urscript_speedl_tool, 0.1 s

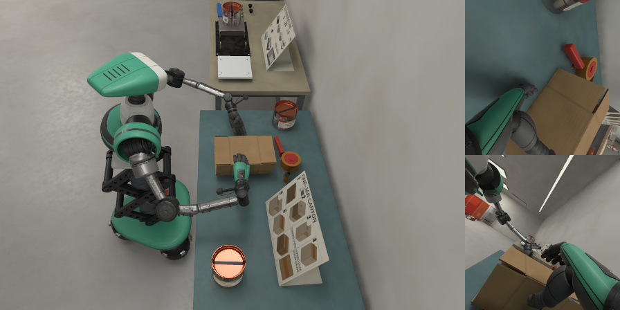R 63 1264 982, -9 67 74, 2 -74 67, 78, tips 15 0 124, 21 93 125, 4 93 126, -13 94 122, -28 95 107. L 98 1355 1296, 9 -1 -100, -42 -91 -3, 96, tips 16 33 110, 21 -126 110, 4 -127 112, -13 -126 109, -28 -116 93. Base. Camera 2209, 3 77 64, 100 -4 0

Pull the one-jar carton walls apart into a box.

speedl(in_tool([-0.036, -0.039, 0.013, -0.12, 0.39, 0.97]), a=5) # right
rq_move(47) # right
set_thumb([0.000, 0.000, 0.000]) # right
set_index([0.000, 0.000, 0.000]) # right
set_middle([0.000, 0.000, 0.000]) # right
set_ring([0.000, 0.000, 0.000]) # right
set_little([0.000, 0.000, 0.000]) # right
speedl(in_tool([-0.004, -0.008, 0.011, 0.00, 0.00, 0.00]), a=5) # left
rq_move(0) # left
set_thumb([0.000, -0.012, 0.008]) # left
set_index([0.000, 0.032, 0.022]) # left
set_middle([0.000, 0.030, 0.022]) # left
set_ring([0.000, 0.034, 0.018]) # left
set_little([0.000, 0.041, 0.031]) # left
set_base([0.000, 0.000, 0.00])
